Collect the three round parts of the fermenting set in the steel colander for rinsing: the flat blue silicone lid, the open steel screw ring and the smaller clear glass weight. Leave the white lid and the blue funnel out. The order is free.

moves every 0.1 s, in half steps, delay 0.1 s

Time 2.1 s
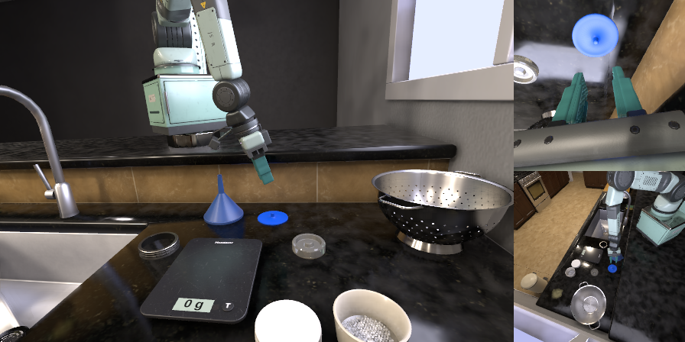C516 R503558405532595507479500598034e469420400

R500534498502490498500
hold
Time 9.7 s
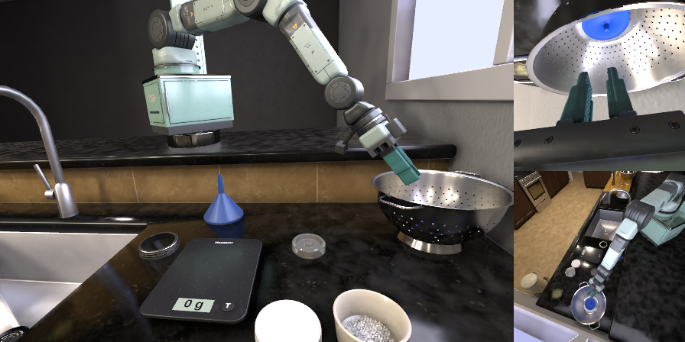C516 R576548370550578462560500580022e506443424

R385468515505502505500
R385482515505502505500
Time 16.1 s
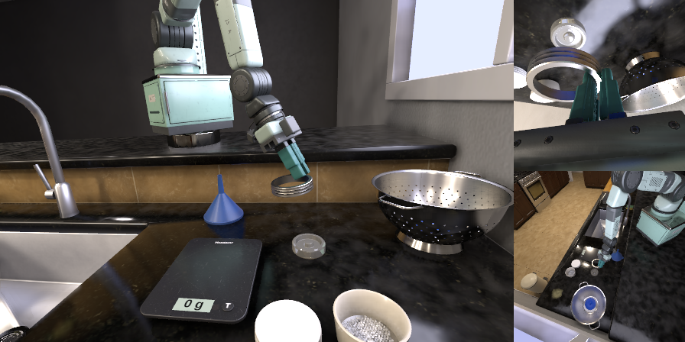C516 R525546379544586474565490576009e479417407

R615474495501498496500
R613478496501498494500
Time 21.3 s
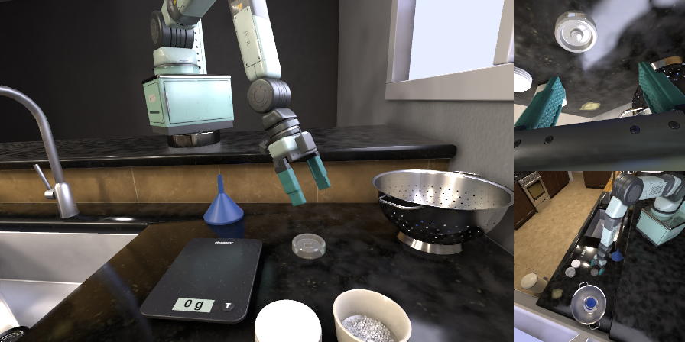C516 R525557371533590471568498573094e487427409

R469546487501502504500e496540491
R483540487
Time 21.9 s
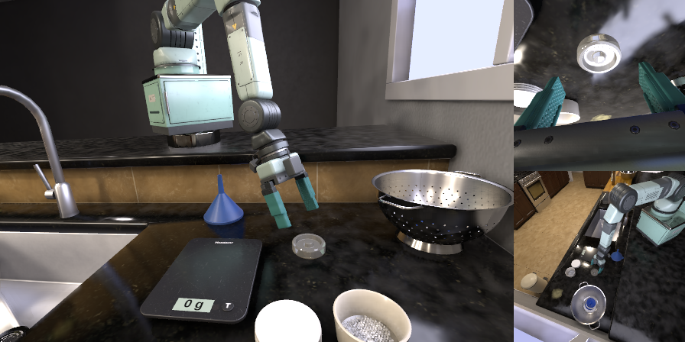C516 R519566368531591471569500572094e486436406

R509524492
R516550485
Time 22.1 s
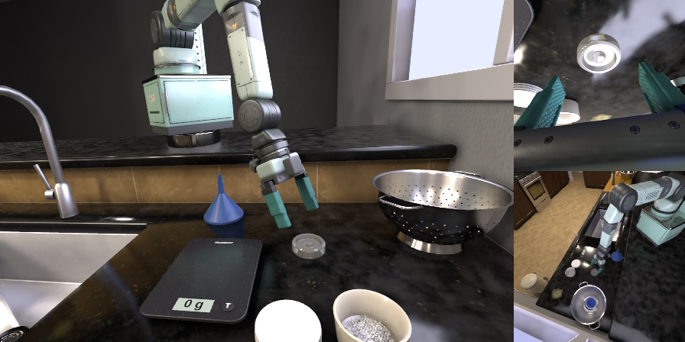C516 R519566368531591471569500572094e486436406

R519562482
R518554485
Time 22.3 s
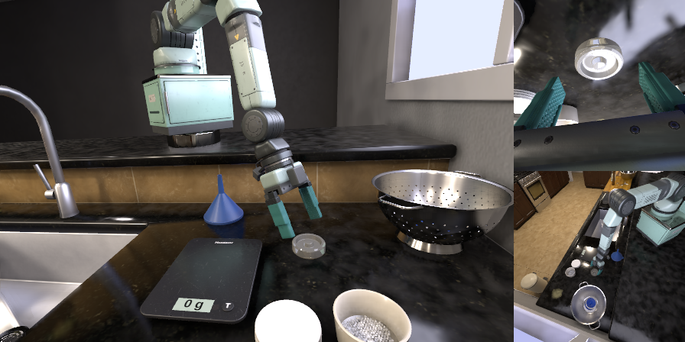C516 R521573366531591471569500572094e486441406

R514544487
R510530490
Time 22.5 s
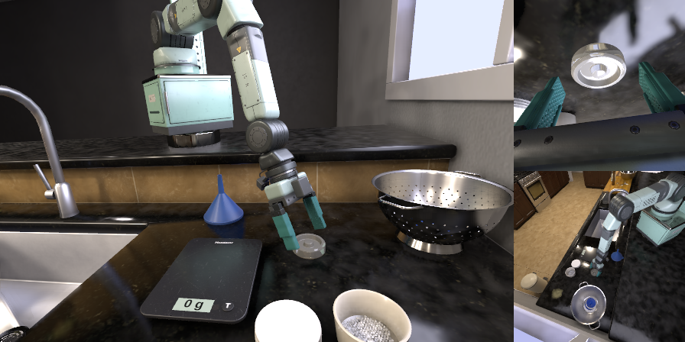C516 R523578365531591471569500572094e486448406

R505514493
R502504498
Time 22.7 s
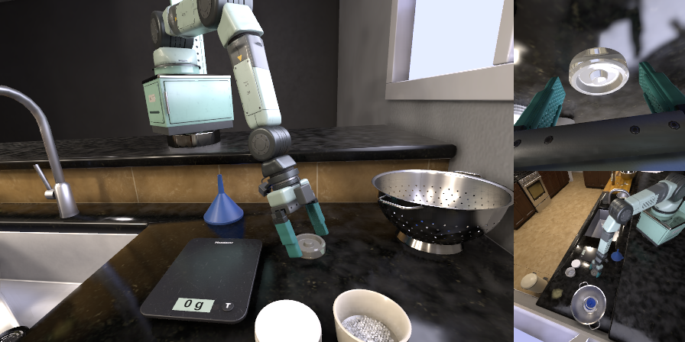C516 R524581364531591471569500572094e485452406

hold
hold
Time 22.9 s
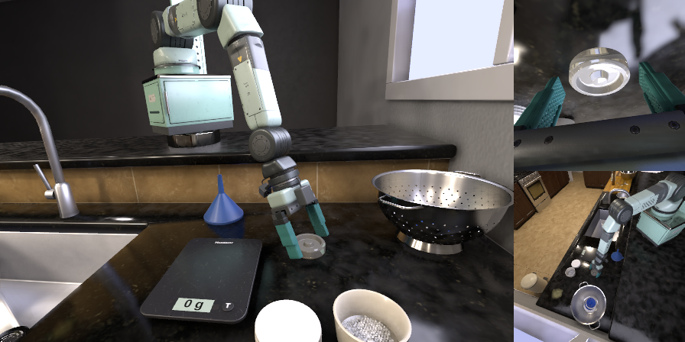C516 R524581364531591471569500572094e485453406

R500500502500500500460
R500500502500500500460
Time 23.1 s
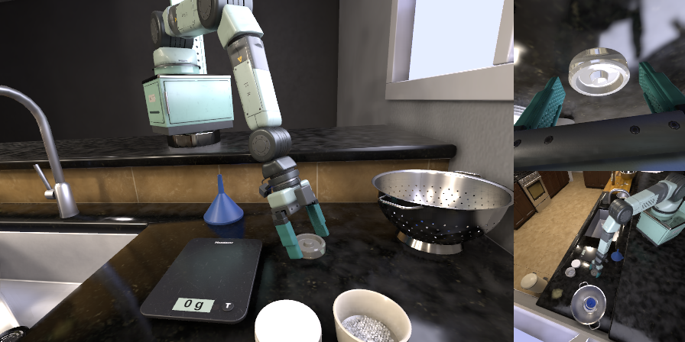C516 R524581364531591471569500572094e485453406

R500500500500500500460
R500500498500500500460
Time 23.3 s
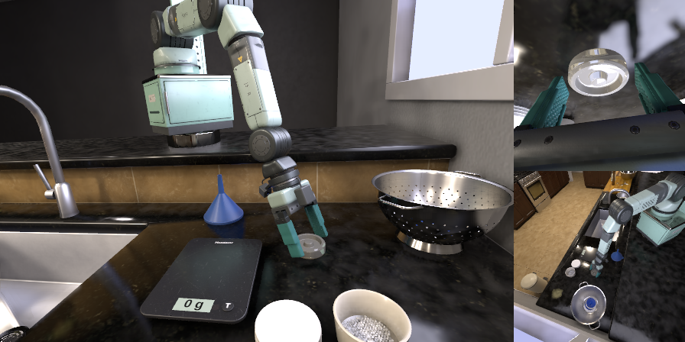C516 R524581364531591471569500572077e486453406

R500500500500500500460
R500500500500500500490
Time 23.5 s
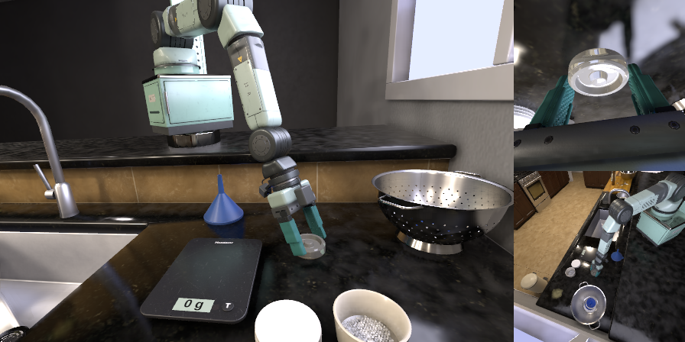C516 R524581364531591471569500572069e485453406

R500500500500500500490
R500500500500500500490
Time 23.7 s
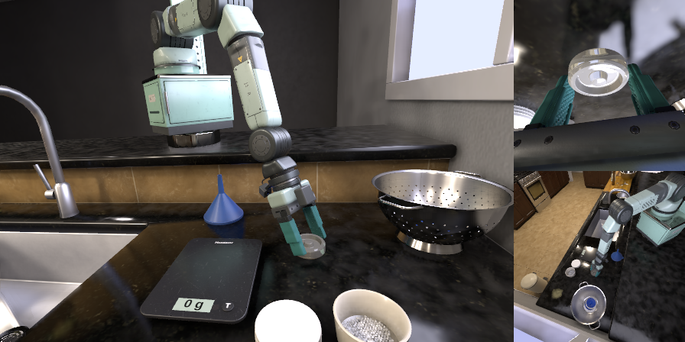C516 R524581364531591471569500572069e485453406

hold
hold
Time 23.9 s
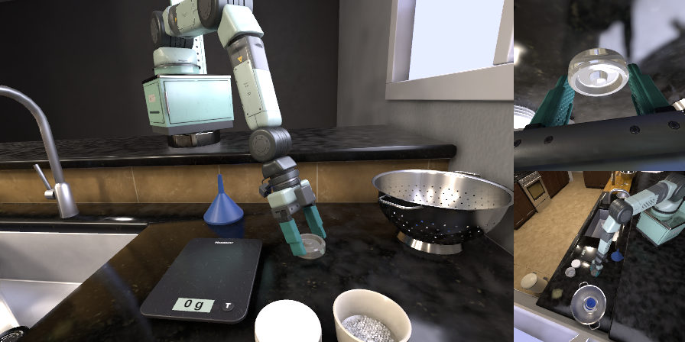C516 R524581364531591471569500572069e485453406

hold
hold
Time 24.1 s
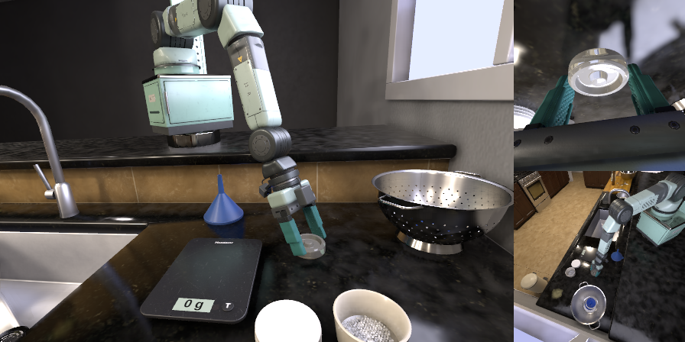C516 R524581364531591471569500572069e485453406

R495474507
R495446515498498500500
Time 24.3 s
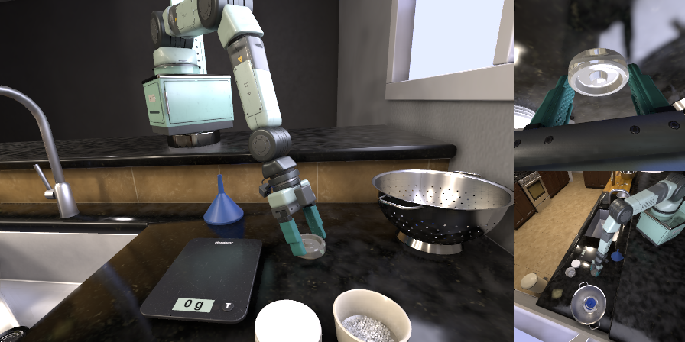C516 R524581364531591471569500572069e485453406

R508416519495496497500
R522404522495496495500
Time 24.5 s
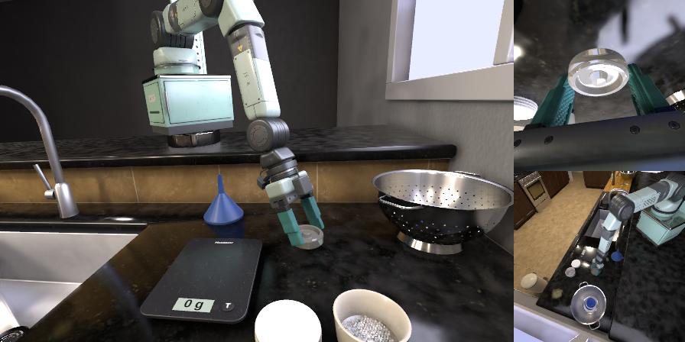C516 R523574366531590470569500573069e487447406

R548400520495496493500
R570406516493494493500
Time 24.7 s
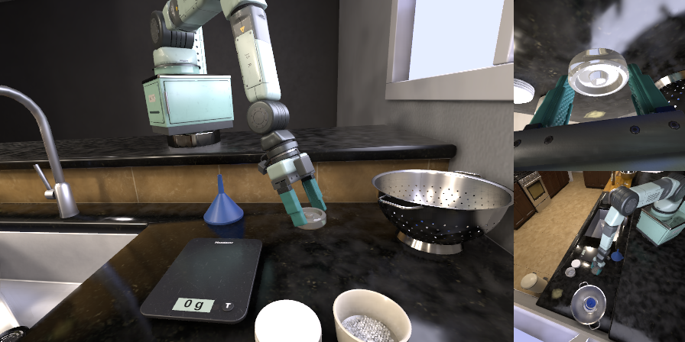C516 R526564368533589469568500573069e489438408

R589418510492492491500
R599430506492494491500
